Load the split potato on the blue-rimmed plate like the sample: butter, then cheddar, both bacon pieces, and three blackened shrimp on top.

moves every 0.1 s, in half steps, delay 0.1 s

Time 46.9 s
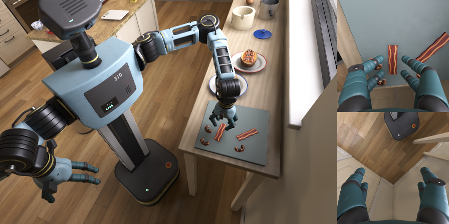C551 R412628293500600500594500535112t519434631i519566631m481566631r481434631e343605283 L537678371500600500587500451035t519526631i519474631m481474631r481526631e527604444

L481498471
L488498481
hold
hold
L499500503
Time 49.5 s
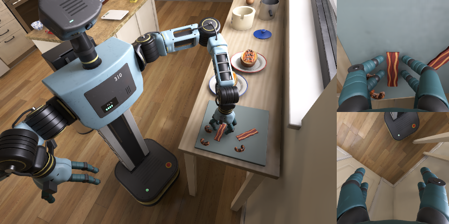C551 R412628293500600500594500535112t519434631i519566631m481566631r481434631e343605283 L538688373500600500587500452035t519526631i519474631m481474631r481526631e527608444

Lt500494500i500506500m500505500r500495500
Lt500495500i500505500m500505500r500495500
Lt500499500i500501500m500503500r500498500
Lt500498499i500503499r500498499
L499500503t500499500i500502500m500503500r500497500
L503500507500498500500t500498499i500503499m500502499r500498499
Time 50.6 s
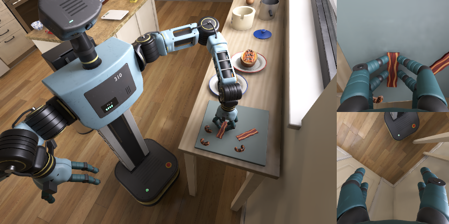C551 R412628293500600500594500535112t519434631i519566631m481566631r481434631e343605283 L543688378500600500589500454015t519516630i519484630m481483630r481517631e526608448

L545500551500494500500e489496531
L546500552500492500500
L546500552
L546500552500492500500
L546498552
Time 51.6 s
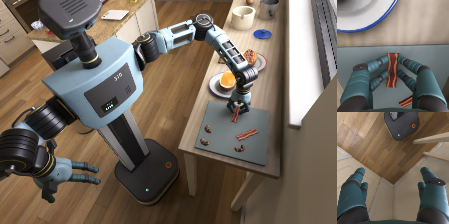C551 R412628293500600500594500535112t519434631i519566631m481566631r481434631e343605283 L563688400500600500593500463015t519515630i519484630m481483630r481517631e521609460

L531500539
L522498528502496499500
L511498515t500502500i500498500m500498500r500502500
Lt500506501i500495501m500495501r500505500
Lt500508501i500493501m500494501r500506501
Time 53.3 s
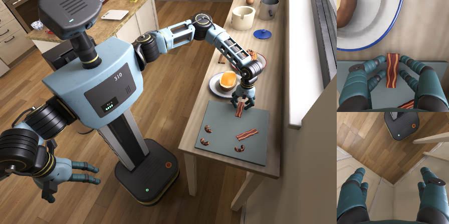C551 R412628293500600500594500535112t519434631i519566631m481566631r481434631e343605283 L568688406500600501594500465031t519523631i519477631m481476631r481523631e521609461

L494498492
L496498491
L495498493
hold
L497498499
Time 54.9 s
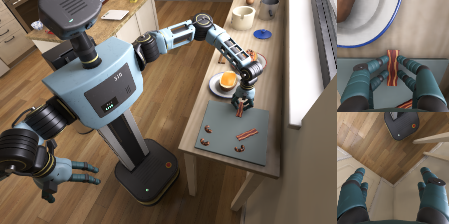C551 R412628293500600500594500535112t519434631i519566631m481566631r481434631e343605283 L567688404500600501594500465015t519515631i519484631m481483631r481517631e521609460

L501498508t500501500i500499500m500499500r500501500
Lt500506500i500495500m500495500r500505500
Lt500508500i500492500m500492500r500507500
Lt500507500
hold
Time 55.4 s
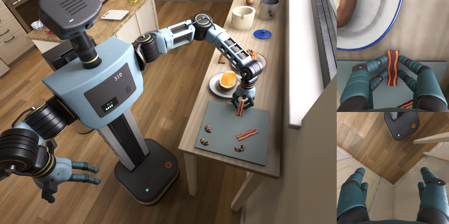C551 R412628293500600500594500535112t519434631i519566631m481566631r481434631e343605283 L568688405500600501594500465023t519520631i519481631m481480631r481520631e521609461

hold
hold
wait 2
L498500501492500501500
L499500503484500504500
L498500505475500508500
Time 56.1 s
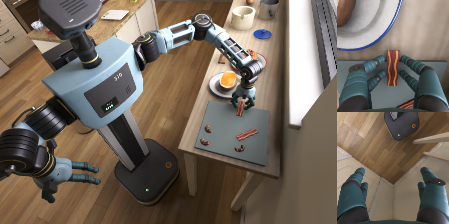C551 R412628293500600500594500535112t519434631i519566631m481566631r481434631e343605283 L568689405499600498594500466031t519524631i519477631m481476631r481523631e521609461

L500500506466500512500
L501502508461500516500
L501502508460500514500
L501500508466500512500
L500498506475500508500
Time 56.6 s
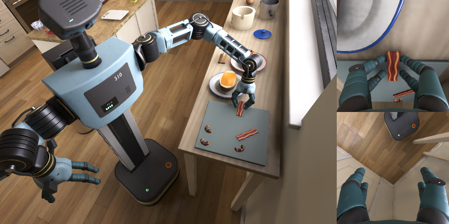C551 R412628293500600500594500535112t519434631i519566631m481566631r481434631e343605283 L568689406490596474594500465031t519524631i519477631m481476631r481523631e518611466

L500498504484500504500
hold
hold
Lt500494500i500505500m500505500r500495500
hold
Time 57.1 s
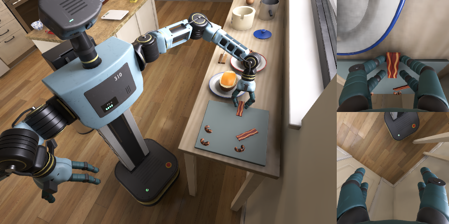C551 R412628293500600500594500535112t519434631i519566631m481566631r481434631e343605283 L568689406487593465594500465031t519523631i519477631m481476631r481523631e517612467

Lt500498500i500502500m500502500r500498500
Lt500498500i500503500m500502500r500498500
Lt500498499m500502499
L497494499
L497486499m500502500r500499500
L496474495i500502499r500499500
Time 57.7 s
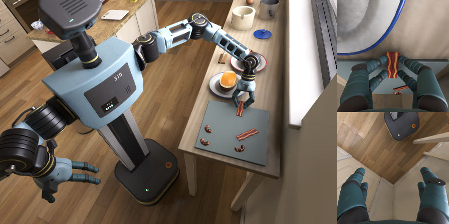C551 R412628293500600500594500535112t519434631i519566631m481566631r481434631e343605283 L568689406487593465594500465021t519518631i519481631m481482631r481519631e517612468

L494462492
L492446486
L490434480
L488424470
L485424465
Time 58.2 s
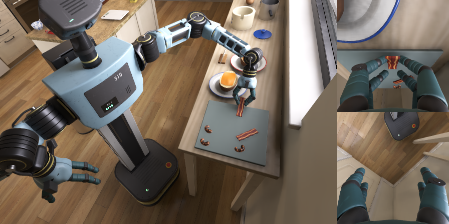C551 R412628293500600500594500535112t519434631i519566631m481566631r481434631e343605283 L567678403488593465594500465020t519518631i519482631m481483631r481518631e515610469

L482424458
L480430456
L482442462
L486458471
L491476484
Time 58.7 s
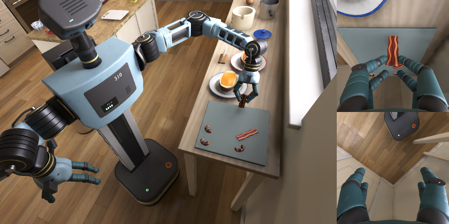C551 R412628293500600500594500535112t519434631i519566631m481566631r481434631e343605283 L564665395488593465594499465020t519518631i519482631m481483631r481518631e516608468

hold
hold
hold
hold
hold
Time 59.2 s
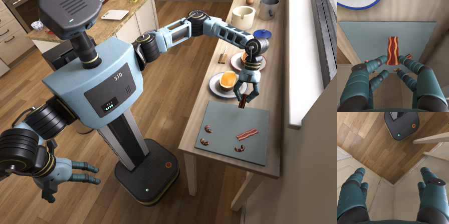C551 R412628293500600500594500535112t519434631i519566631m481566631r481434631e343605283 L563662393487593465594500465020t519518631i519482631m481483631r481518631e517608467

hold
L497488508
L495476515
L493456529
L488440544
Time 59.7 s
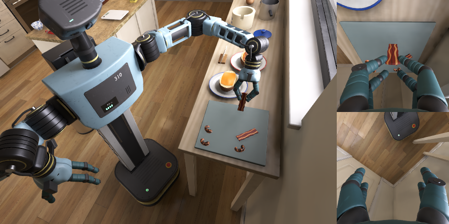C551 R412628293500600500594500535112t519434631i519566631m481566631r481434631e343605283 L563660394487593465594500465020t519518631i519482631m481483631r481518631e516608468

L484440561
L480452576501500502500
L477472590
Re503500501 L474488598e449524549
L475496595
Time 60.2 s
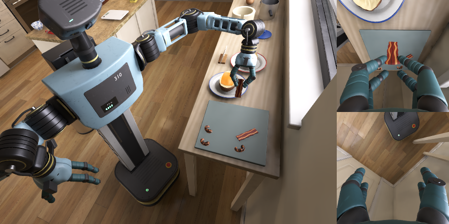C551 R412628293500600500594500535112t519434631i519566631m481566631r481434631e343605283 L560650407487593465594500466020t519518631i519482631m481483631r481518631e509609476

L476500584
L483508568
L487518551
L490522532
L493522520
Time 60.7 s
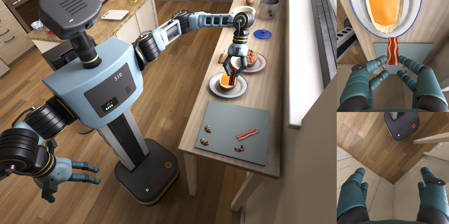C551 R412628293500600500594500535112t519434631i519566631m481566631r481434631e344605283 L556651425487593465594500466020t519518631i519482631m481483631r481518631e499614485

L496514510
hold
hold
hold
hold
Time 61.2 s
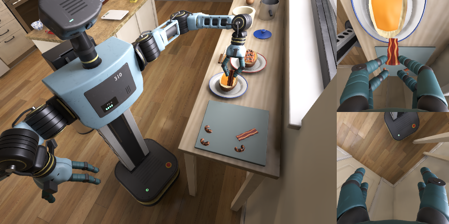C551 R412628293500600500594500535112t519434631i519566631m481566631r481434631e344605283 L555654427487593465594500465020t519518631i519482631m481483631r481518631e498614485

hold
hold
hold
L496504502
L498510505
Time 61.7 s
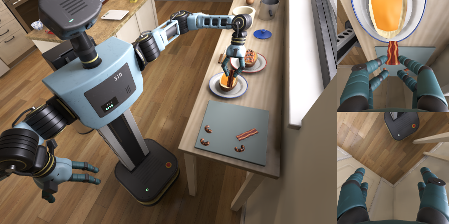C551 R412628293500600500594500535112t519434631i519566631m481566631r481434631e344605283 L555654427487593465594500465020t519518631i519482631m481483631r481518631e498614485

L502516514
L506520526
L510520539
L515518550
L518516560
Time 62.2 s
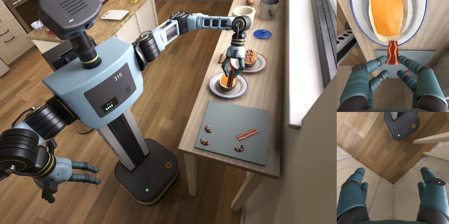C551 R412628293500600500594500535112t519434631i519566631m481566631r481434631e344605283 L557658431487593465594500465020t519518631i519482631m481483631r481518631e496615486

L519516561e494508502
L520522559
L518530553
L516540548
L513546542
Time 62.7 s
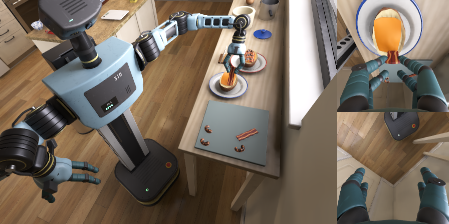C551 R412628293500600500594500535112t519434631i519566631m481566631r481434631e344605283 L561662443486593465594500465020t519518631i519482631m481483631r481518631e496615486

L510552535
L507554527
L504548520
L501536513
L500520506t500501500i500499500m500498500r500501500
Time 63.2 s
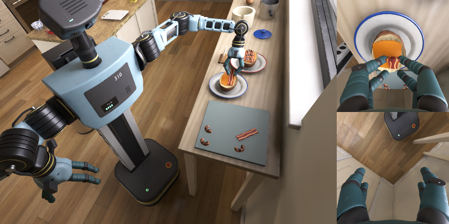C551 R412628293500600500594500535112t519434631i519566631m481566631r481434631e344605283 L563673450486593465594501465020t519518631i519482631m481483631r481518631e497615486

L499508503t500504500i500497500m500496500r500504500
Lt500505500i500495500m500494500r500506500
Lt500504500
hold
hold
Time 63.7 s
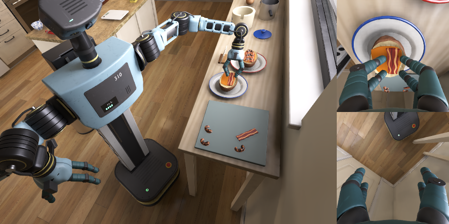C551 R412628293500600500594500535112t519434631i519566631m481566631r481434631e344605283 L564676451487593465594500465029t519523631i519477631m481477631r481523631e497615486

hold
L497488499t500503500i500498500m500498500r500502500
L498474494
L499458483502504499500t500502500i500498500
L499450468504508498500m500499500
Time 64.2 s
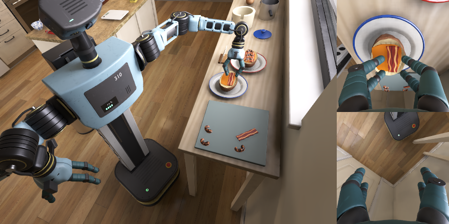C551 R412628293500600500594500535112t519434631i519566631m481566631r481434631e344605283 L564674450487593465594500465034t519526631i519475631m481475631r481525631e497615486

L500458448506514498500
L501474430507520497500
L502488410510526494500
L503494393512530493500
L502496371513534490500
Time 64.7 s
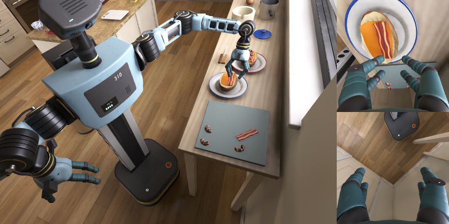C551 R412628293500600500594500535112t519434631i519566631m481566631r481434631e344605283 L565667434485595474587500451035t519526631i519475631m481475631r481525631e504612481

L504498353513540490500
L504498338514544488500
L503498332514546486500e579466389
L503498330513546484500e573464379
L503496336512546482500e563466370
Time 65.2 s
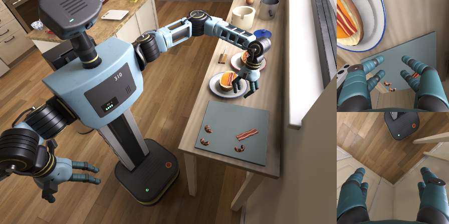C551 R412628293500600500594500535112t519434631i519566631m481566631r481434631e344605283 L566668404487598488570501428035t519526631i519475631m481475631r481525631e517607466

L503498351510542483500e547472374
L503500367508538484500e533480382
L502510386505532487500e521490396
L501520404504526488500e515500407
L501538426502520490500e510512424
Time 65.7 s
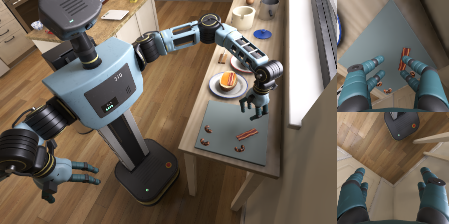C551 R412628293500600500594500535112t519434631i519566631m481566631r481434631e343605283 L568669372496600499544501410035t519526631i519475631m481475631r481525631e528602436

L501550445501516493500
L501546467500510494500
L501536482
hold
L500508500
